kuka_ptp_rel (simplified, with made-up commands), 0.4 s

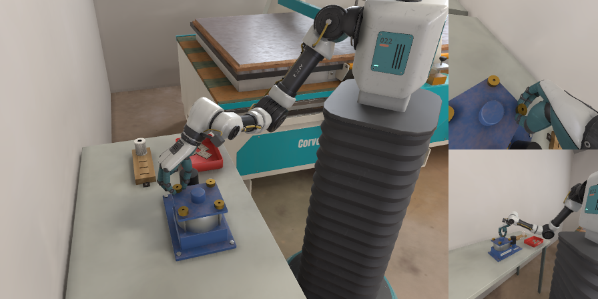R joints 17 24 96 7 -80 30, 513 -417 141, 0 1 -100, 87 -49 0, 17, tips 15 30 124, 24 62 125, 5 63 125, -10 42 56, -22 42 51. Torso joints 457. Base. Camera 1114 103 754, -72 -44 -53, -52 86 -1

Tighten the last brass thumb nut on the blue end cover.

PTP_REL {A1 11.66, A2 -11.31, A3 -17.61, A4 -28.74, A5 -15.42, A6 38.10}
GRIP(2.6)
